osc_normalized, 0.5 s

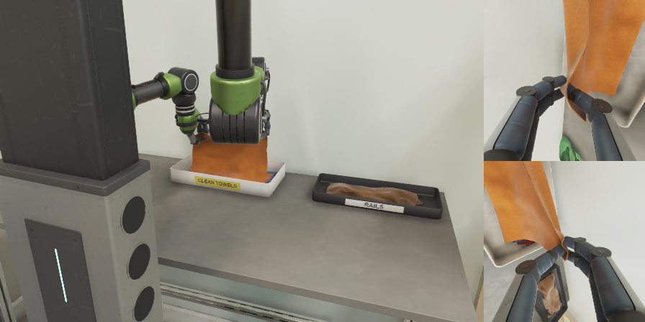R 548 -117 181, 70 1 -72, 72 0 70, 0, tips 0 -6 146, 12 6 148, -12 4 147. L 547 100 141, 70 0 -71, -71 0 -70, 0, tips 0 4 146, 12 -5 147, -12 -6 148. Base. Camera -596 -514 566, 86 35 -37, 38 -93 0

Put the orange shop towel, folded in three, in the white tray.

[0.178, -0.002, -0.147, -0.005, 0.098, 0.000, 1.00, 0.000, 0.000, 0.000, 0.000, 0.000, 0.000, 0.000, 0.000, 0.000, 0.181, -0.002, -0.145, -0.004, 0.103, 0.001, 1.00, 0.000, 0.000, 0.000, 0.000, 0.000, 0.000, 0.000, 0.000, 0.000, 0.000, 0.000, 0.000]
